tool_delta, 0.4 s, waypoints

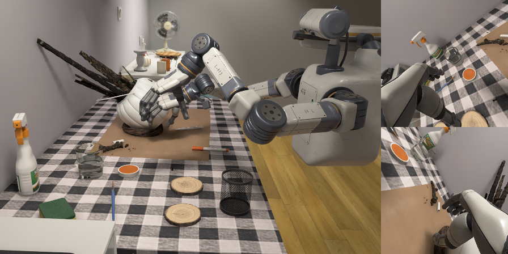R -102 416 1203, -40 89 21, -86 -28 -43, 57, tips 14 11 124, 21 83 125, 4 83 125, -12 83 122, -28 86 109. L -62 296 925, 0 100 0, 100 0 6, 96, tips 15 12 123, 21 -106 124, 4 -106 125, -13 -107 122, -28 -104 102. Camera 507, 1 33 94, 100 -3 0

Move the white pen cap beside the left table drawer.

R460626594515463483501t500500500i500500500m500500500r500500500 L500500500500500500500
